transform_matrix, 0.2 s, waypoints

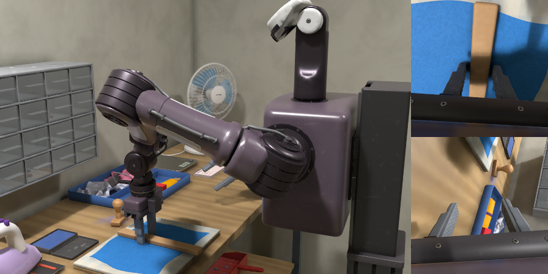R 391 -252 926, 65 57 -50, 38 33 87, 66. L 456 49 854, 0 -5 -100, -9 -99 5, 39. Base. Camera -146 1047 1405, 38 -89 -24, -92 -39 -1
right matrix: -0.659 0.376 0.651 0.391 0.752 0.329 0.571 -0.252 0.001 0.866 -0.500 0.926; gripper: 0.066
left matrix: 0.996 -0.090 -0.004 0.456 -0.090 -0.995 -0.047 0.049 0.000 0.048 -0.999 0.854; gripper: 0.039
base: 0.000 0.000 0.000

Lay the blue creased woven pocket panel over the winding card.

right matrix: -0.659 0.376 0.651 0.391 0.752 0.329 0.572 -0.252 0.001 0.866 -0.500 0.926
left matrix: 0.996 -0.090 -0.005 0.457 -0.090 -0.995 -0.047 0.047 -0.001 0.047 -0.999 0.868; gripper: 0.042
